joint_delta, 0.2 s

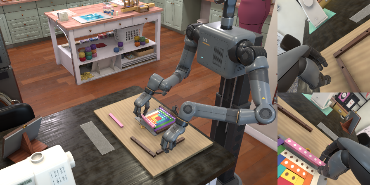R joints 3 13 -32 109 -7 -71 31, 525 -104 64, 3 -1 -100, 99 10 3, 13, tips 17 32 123, 25 61 124, 6 62 124, -13 42 57. L joints 13 45 -39 112 10 -72 63, 550 217 76, 0 0 -100, -98 -20 0, 24, tips 17 -27 123, 25 -67 125, 6 -67 125, -13 -40 67. Torso joints 844. Base. Camera 1130 1016 997, -40 -76 -52, -88 48 -2

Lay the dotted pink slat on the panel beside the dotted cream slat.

R515499487489485482495487t501510497i500495498m500496498r500499500 L500500500500500500500499t500500500i500500500m500501500r500500500 B500500500
